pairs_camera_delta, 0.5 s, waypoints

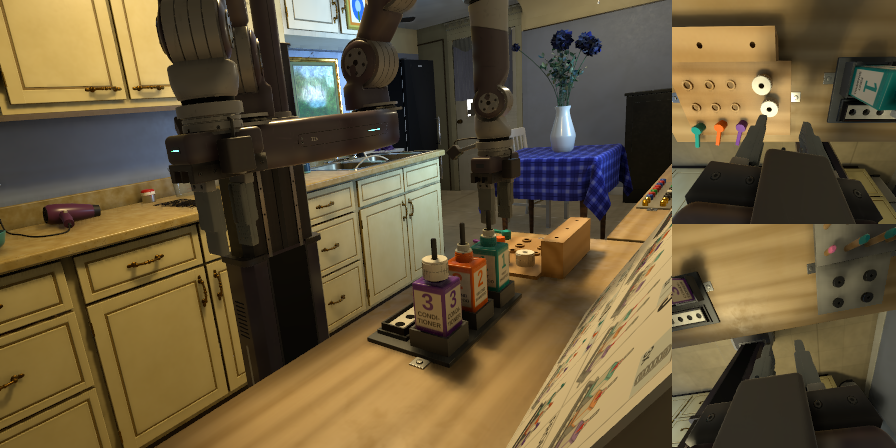R -119 17 503, 11 96 24, -67 25 -70, 30. L 329 -19 891, 12 97 23, -80 23 -56, 48. Base. Camera 347, -11 -97 -23

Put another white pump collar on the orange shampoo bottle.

R: position x=+0 y=+0 z=+0 | L: position x=+25 y=+53 z=+41 rotation rx=-1.4 ry=-10.2 rz=-2.4 | base forward=+0 left=+0 turn_left=+0.0
